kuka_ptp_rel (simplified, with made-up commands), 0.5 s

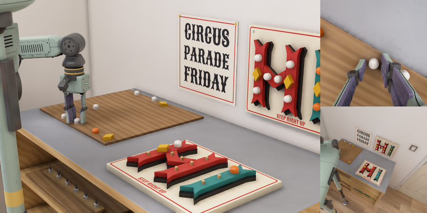R joints -64 93 80 137 80 95 103, 549 -27 29, 0 0 -100, -6 100 0, 32. Torso joints 616. Base. Camera -750 -963 556, 86 42 -30, 43 -90 -1

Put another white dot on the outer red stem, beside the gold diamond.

GRIP(10.4)
